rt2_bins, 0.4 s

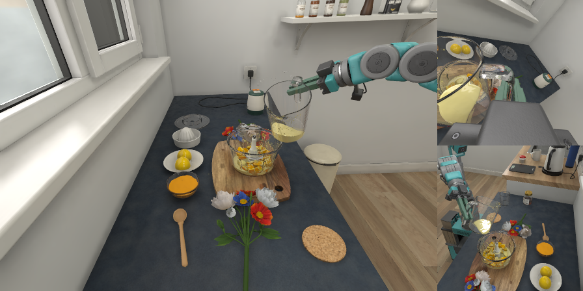R 388 -521 1044, 61 -65 -45, -50 -76 42, 10. Camera 617 138 1258, 1 -85 -53, -100 1 -3

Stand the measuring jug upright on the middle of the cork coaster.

0 127 169 107 173 99 138 255
